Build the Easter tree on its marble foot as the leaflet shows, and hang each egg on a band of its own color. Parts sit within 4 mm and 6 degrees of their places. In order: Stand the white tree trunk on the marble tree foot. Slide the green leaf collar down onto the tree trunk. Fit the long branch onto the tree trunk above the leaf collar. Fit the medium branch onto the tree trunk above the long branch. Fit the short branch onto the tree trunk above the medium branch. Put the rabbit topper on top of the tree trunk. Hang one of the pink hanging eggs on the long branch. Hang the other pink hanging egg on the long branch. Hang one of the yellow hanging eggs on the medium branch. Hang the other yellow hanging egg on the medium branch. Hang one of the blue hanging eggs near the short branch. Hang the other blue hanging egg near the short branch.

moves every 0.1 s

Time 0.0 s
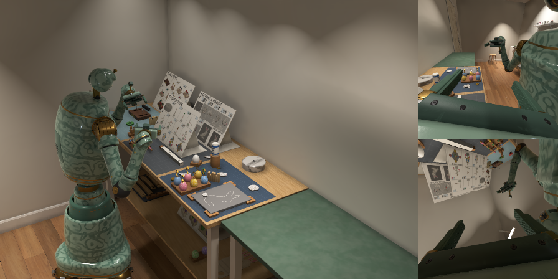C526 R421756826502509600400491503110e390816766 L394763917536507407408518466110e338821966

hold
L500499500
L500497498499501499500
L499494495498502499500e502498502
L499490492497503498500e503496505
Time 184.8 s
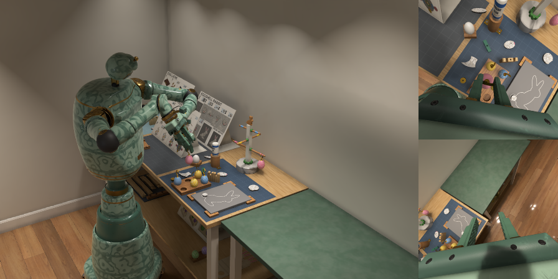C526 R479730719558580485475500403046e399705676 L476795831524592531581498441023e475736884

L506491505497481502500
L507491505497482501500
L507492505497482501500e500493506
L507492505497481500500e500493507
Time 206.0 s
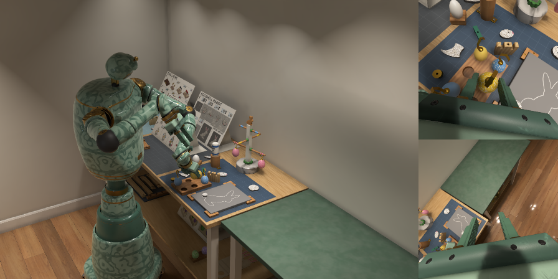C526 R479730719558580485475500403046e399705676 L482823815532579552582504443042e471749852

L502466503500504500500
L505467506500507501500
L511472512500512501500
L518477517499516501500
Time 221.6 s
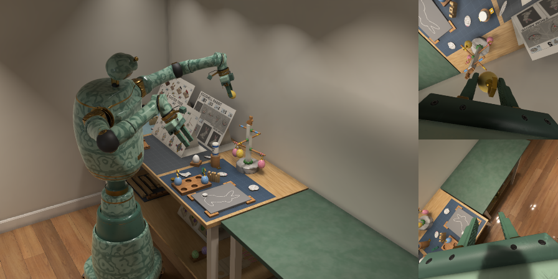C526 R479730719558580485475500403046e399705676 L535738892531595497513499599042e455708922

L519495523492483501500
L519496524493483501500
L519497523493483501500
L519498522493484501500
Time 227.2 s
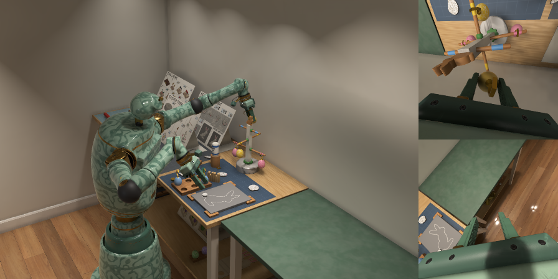C526 R495768694558580486475500403046e421745646 L564775885531595492470517594042e482754893

L498500499498496502500
L497500500496492504500
L496501500494489505500
L495501499494487505500
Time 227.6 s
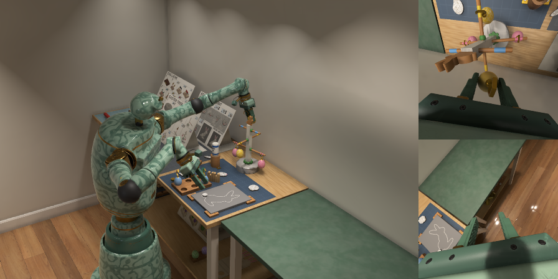C526 R495768694558580486475500403046e421745646 L563775885527596490458521588042e482753893

L495501499493485506500
L495502499492484506500
L496502499493484506500
L497503500493484506500
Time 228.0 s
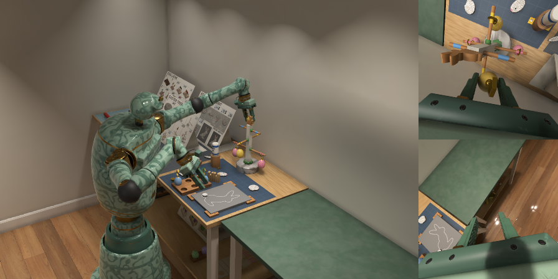C526 R495768694558580486475500403046e421745646 L561776885522597486436525573042e483752892

L497504500493484505500
L498504500493484505500
L498505501493484505500
L499506501493484504500
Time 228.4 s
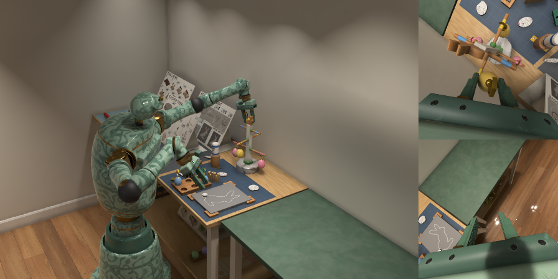C526 R495768694558580486475500403046e421745646 L560778885519596481419526552042e483752893

L499507501494484504500
L499508501494484504500
L500508502493484504500
L501509502493483504500
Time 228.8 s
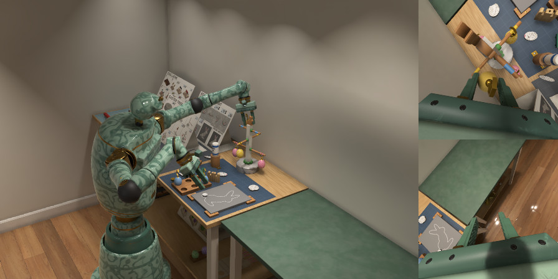C526 R495768694558580486475500403046e421745646 L560782885519595477407525527042e482753894

L501509501494483504500
L502510501494484504500
L502510501493484504500
L503511502493483503500
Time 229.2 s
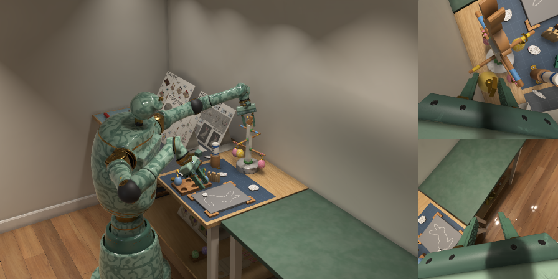C526 R495768694558580486475500403046e421745646 L561786886520594473402521500042e481755894

L504512503494483503500
L504513503494483504500
L505514503493484504500
L505515504493484503500
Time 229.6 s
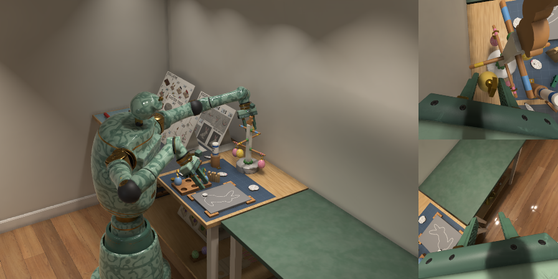C526 R495768694558580486475500403046e421745646 L563792887523592469405514473042e481757895

L506516504494483503500
L506517503494483503500
L506518501494484503500
L505519501494485503500
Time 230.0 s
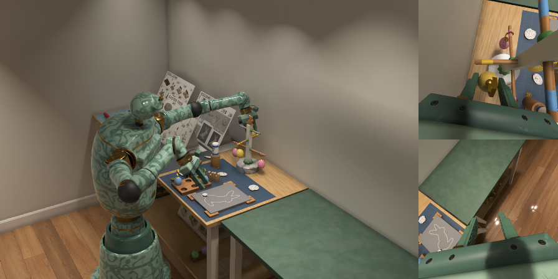C526 R495768694558580486475500403046e421745646 L566800888527591467415506448042e480760895

L504519499495486502500
L502514498497490502500
L501508499498494501500
L501503499499497500500
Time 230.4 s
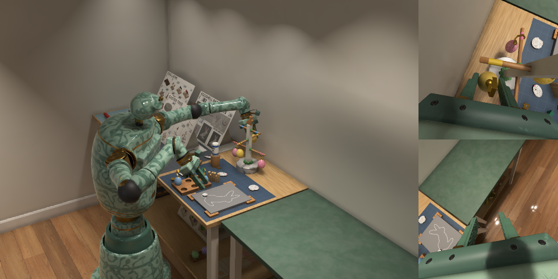C526 R495768694558580486475500403046e421745646 L567807888529590467424501435042e479762896

hold
hold
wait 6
L499499499
hold
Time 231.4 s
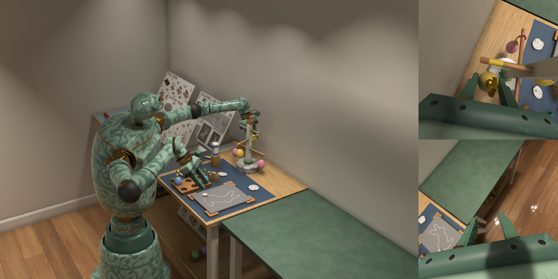C526 R495768694558580486475500403046e421745646 L567807888530590467425501434042e479763896

hold
hold
L500501498500498501500
L501503496500497502500
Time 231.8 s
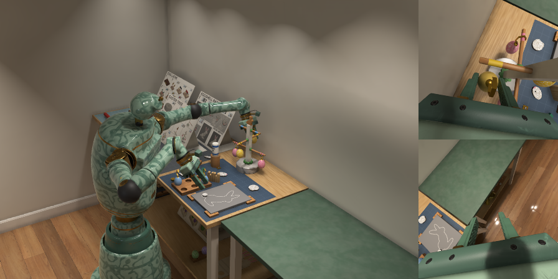C526 R495768694558580486475500403046e421745646 L567808887530590468426500433042e479763896

L504503493500498502500
L506503491500498501500
L507503490
L508503490
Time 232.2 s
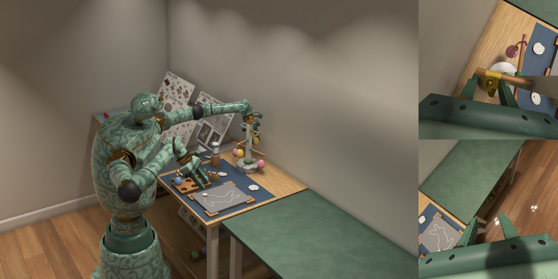C526 R495768694558580486475500403046e421745646 L570809883529590468427499431042e482763893

L508505492
L506507494
L503508497
L500507499
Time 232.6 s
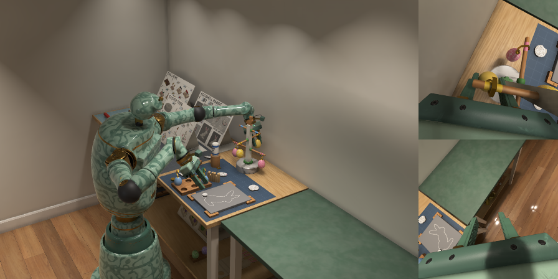C526 R495768694558580486475500403046e421745646 L573813881529590468427499431042e485764890

L499505500
L500503501
hold
hold
L499500500
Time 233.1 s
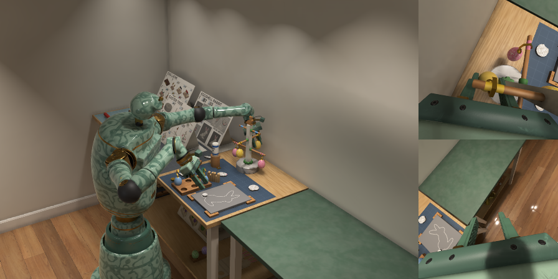C526 R495768694558580486475500403046e421745646 L573814881529590468427499431042e485765890

hold
hold
L500499500500500500512
hold
hold
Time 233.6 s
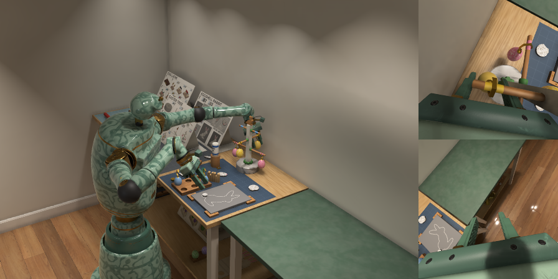C526 R495768694558580486475500403046e421745646 L573814881529590468427499431054e485765890

hold
L499499500
L497494502
L495488505
L493479508
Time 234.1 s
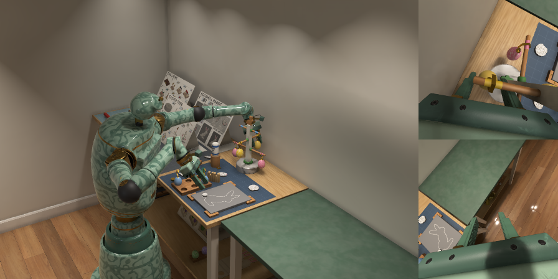C526 R495768694558580486475500403046e421745646 L572812882529590468427499431054e484764891

L491473510501501500500
L491474510503506499500
L494478509505511498500
L497485506507514497500
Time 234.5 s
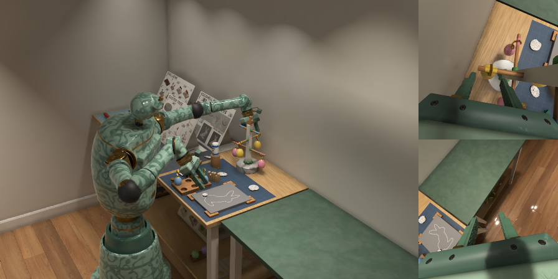C526 R495768694558580486475500403046e421745646 L569801886528591470422503438054e482760893

L499490504508515497500
L499491503509516497500
L498492503509516497500
L498493502508516498500
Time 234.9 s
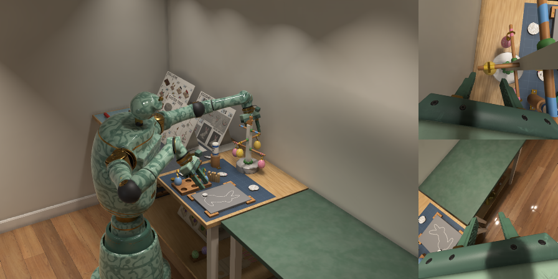C526 R495768694558580486475500403046e421745646 L568797888525594475409513460054e484758892

L498493502507516498500
L497493501507517498500
L496493501507517498500
L495494501507516498500
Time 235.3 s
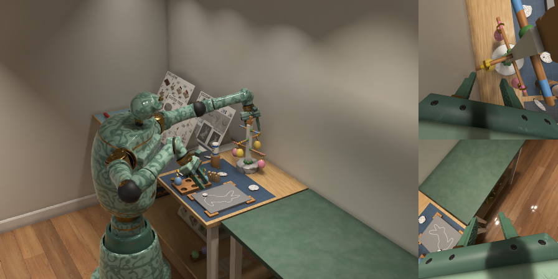C526 R495768694558580486475500403046e421745646 L567794888521595479403519486054e485757890

L495495500507516499500
L494495500507517499500
L493494500506517499500
L492494500506517499500
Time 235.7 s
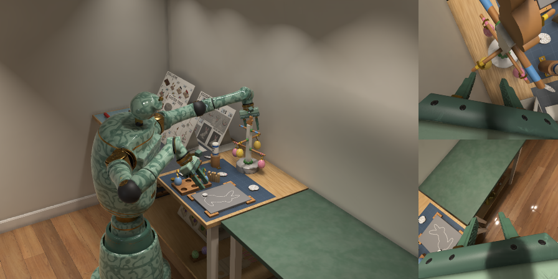C526 R495768694558580486475500403046e421745646 L565792888518597483403520510054e485756890

L492495500506517499500
L492496499505517499500
L491496499505517499500
L491496500504516499500
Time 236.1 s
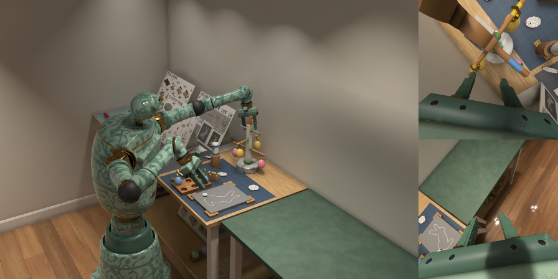C526 R495768694558580486475500403046e421745646 L561790888515598487411519540054e484756892

L492496500503514499500
L494497499503510500500
L496498500502506500500
L498499500501503500500
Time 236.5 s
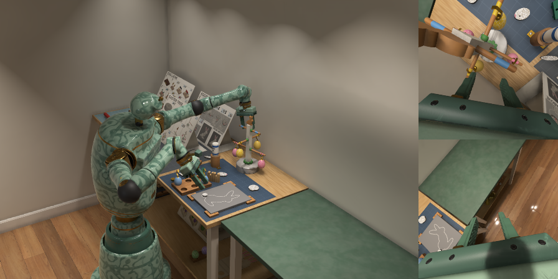C526 R495768694558580486475500403046e421745646 L559789888513598488418518554054e482756893

L499500500500501500500
hold
hold
L499499500e499496501
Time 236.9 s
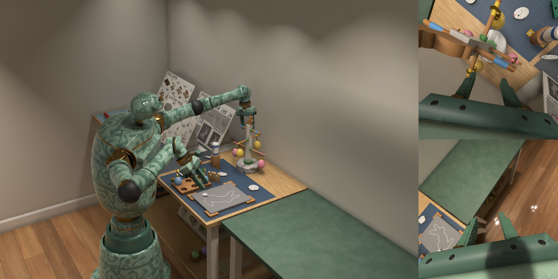C526 R495768694558580486475500403046e421745646 L559789888513598488419517556054e482756893

R499496500 L499495500e499493500
R498489500500500499500e497490501 L499488501e499490498
R498483501e496484502 L498482500e499485497
R498477500e496480503 L498477500e500480495
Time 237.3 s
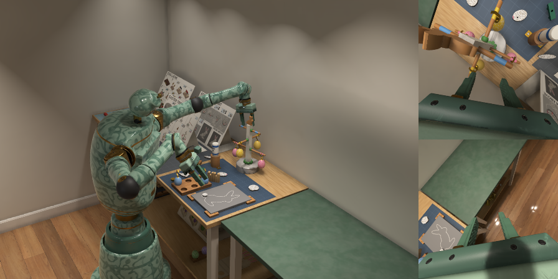C526 R494763694558580486475500403046e420741647 L558783888513598488419518556054e482751893

R498473500e497477503 L499473500500500499500e500478494
R499474500e497477503 L500475500e500477494
R499477500e496477503 L500477500500500500500e500477493
R500479500e496478503 L500479500e500478494
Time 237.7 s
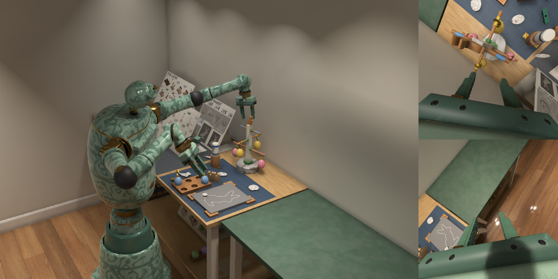C526 R494753694558580486475500403046e418730648 L558773888514598488419518556054e482741890

R500483500e498483502 L500483500e500482495
R500484500e498485502 L500484500e499483495
R500481500e497481502 L499482500e499480495
R499478500e497478502 L499479500e500478494
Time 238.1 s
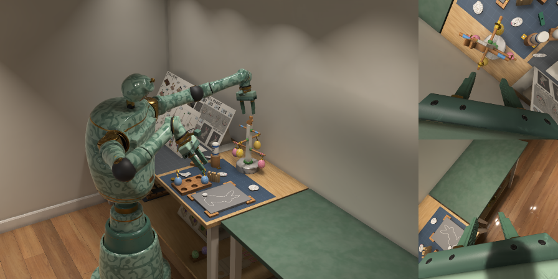C526 R494744694558580486475501403046e417722649 L558764888514598488419518556054e482733887

R499479500e497479502 L500479501e500478493
R500481500e497481502 L500480500e501479493
R500481500e498480502 L500480500e501478493
R500479500e498478502 L500479499e501477492
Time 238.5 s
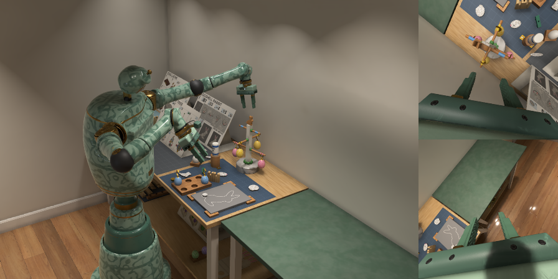C526 R494735694558580486475501403046e416713650 L559755888514598488419518556054e482723884

R500481500e498479502 L500481500e501478492
R500486500e498483501 L500487500e501482493
R500493500e498489501 L501493500
R500498500500500500500e500496501
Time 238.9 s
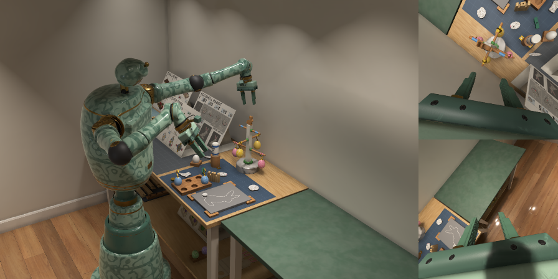C526 R494730694558580486475500403046e415706651 L559750888514598488419518556054e483715881

Re500500500
R500497500500500500500 L500498500
hold
hold
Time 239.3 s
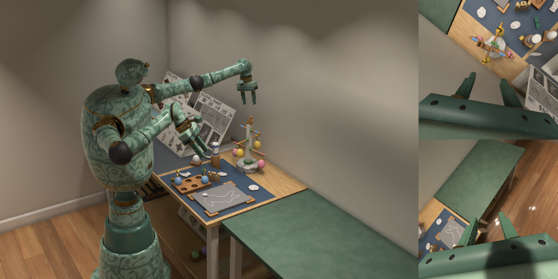C526 R495730694558580486475500403046e415706651 L559750888514598488419518556054e483715881

L499499501500500501500 B501499502
B504495507
R500500499 B507490515
B511485523
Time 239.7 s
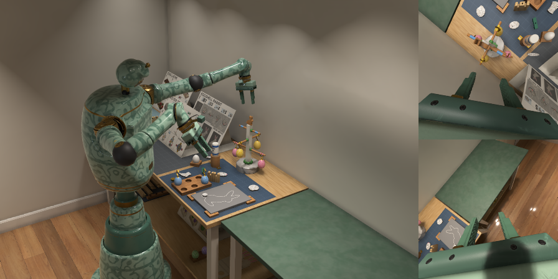C526 R498730694558580487478500403046e419706649 L557750890513598488418517554054e482715880

L500499498 B515480530
B519476538
B522473544
B524469548
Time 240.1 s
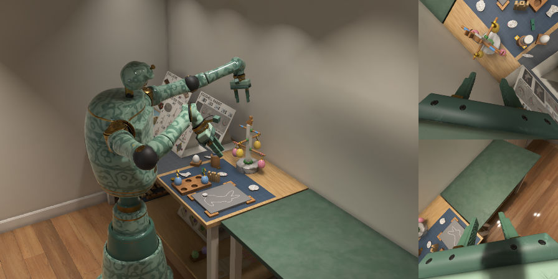C526 R515730695560580495491500400046e440706641 L549750897515598490411517543054e476715878

B526467551
B527466553
B528465555
B528466554
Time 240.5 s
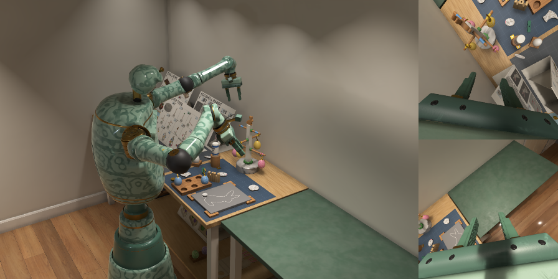C526 R537730699560580505507500400046e471706634 L537750904516598493405517528054e468715874

B526468551
B524469548
B522472544
B519476538
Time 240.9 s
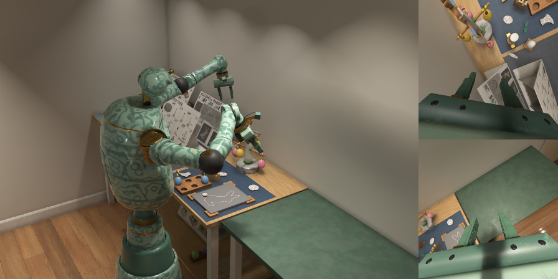C526 R553730705558580512520500402046e500706632 L527750908517598495403517515054e462715869

B515480531
B512484524
B508490516
B503495507
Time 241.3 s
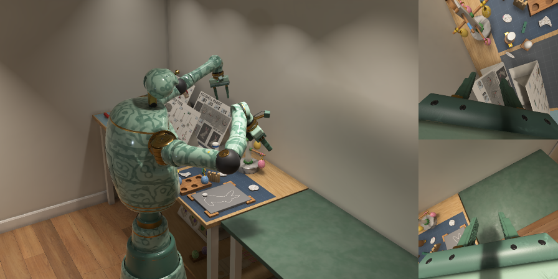C526 R563730710557580517527501404046e515706633 L521750910517598496402517508054e459715866

hold
hold
hold
hold
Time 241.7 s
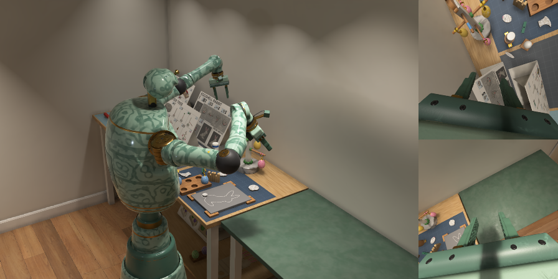C526 R563730710557580517527500404046e516706633 L520750910517598496402517508054e459715866

hold
hold
L497502497501502500500
L495506493502505501500
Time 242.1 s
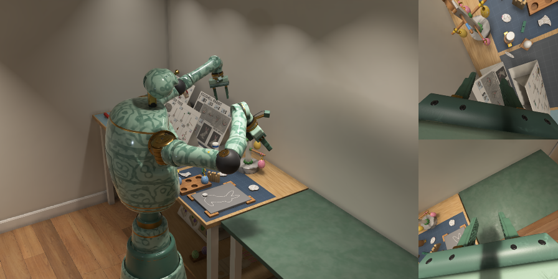C526 R563730710557580517527500404046e515706633 L520751909517599497402517510054e458716866

L492512487503508502500
L489518481504512502500
L486522477504515503500
L485523474504516504500
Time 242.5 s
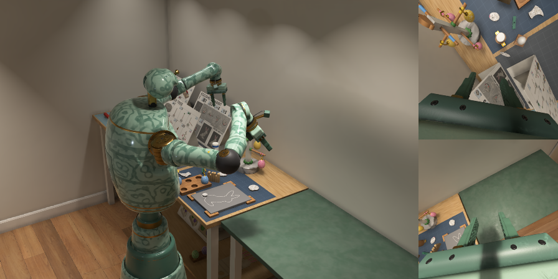C526 R562730710557580517527500404046e515706633 L515760900512599500405511529054e447724871

L485524472503517505500
L485524472502518505500
L485524472502518505500
L485523473501518505500
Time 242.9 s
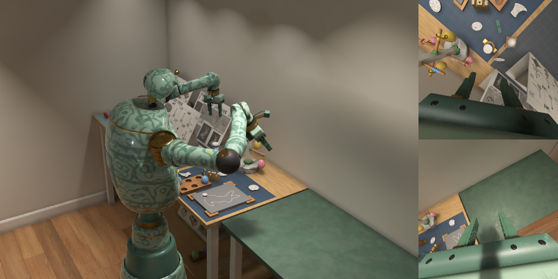C526 R562730710557580517527500404046e515706633 L509770888505600502416503554054e437729873

L485522473501518506500
L486522473501518506500
L487522473500517506500
L486522473500517506500
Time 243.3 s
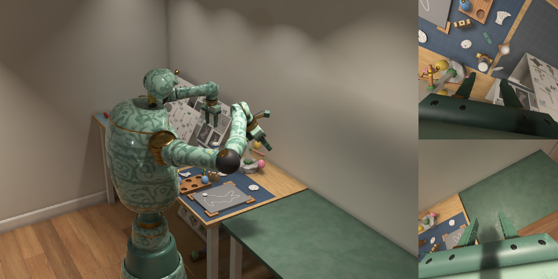C526 R562730710557580517527500404046e515706633 L503780876497600503433496574054e433732873

L486521474500517505500
L486521474499517505500
L486521474499517506500
L487520475500517506500
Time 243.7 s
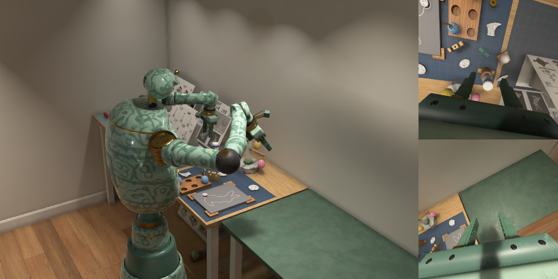C526 R562730710557580517527500404046e515706633 L497790865489599504456492589054e431735873

L487519475500517506500
L487519475500517506500
L486518475500517507500
L486518475499517507500
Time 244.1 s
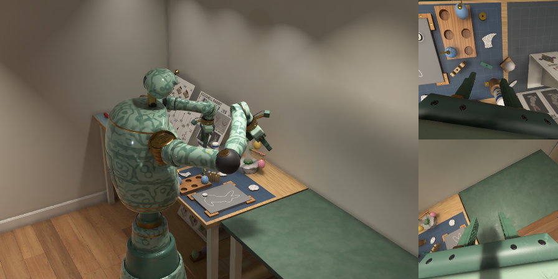C526 R562730710557580517527500404046e515706633 L491798854481598508482489598054e433739872

L486517475499517507500
L486517474500517507500
L486516474501516507500
L486515474500516508500
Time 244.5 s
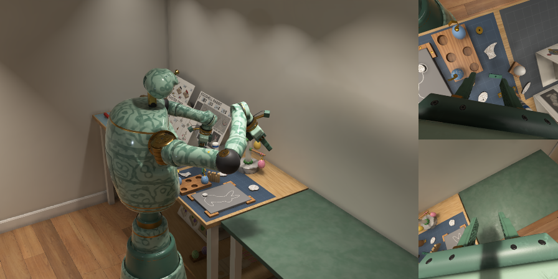C526 R562730710557580517527500404046e515706633 L485805842473595513509489599054e436744869

L485514474500516509500
L484513474500515509500
L484513473501515509500
L484512472501515509500
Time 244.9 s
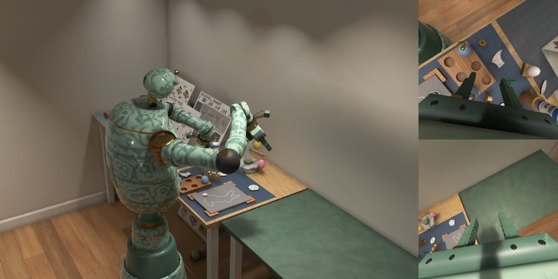C526 R562730710557580517527500404046e515706633 L480811832465592520531491595054e443749865

L483510472501515510500e520513486
L482509473502515510500
L481509473503514510500e528504484
L481507474504514510500e534497483
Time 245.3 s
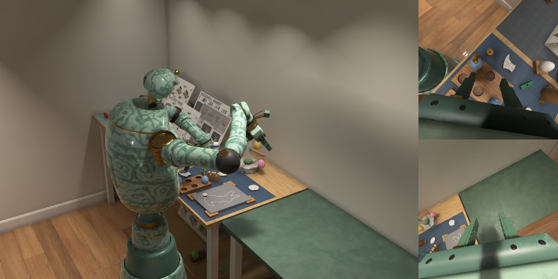C526 R562730710557580517527500404046e515706633 L471815818457584534555495583054e453753859

L482505476504513510500e534496481
L484503480504511509500e531497480
L488502486503508506500e523497484
L492501492502505504500e515497490
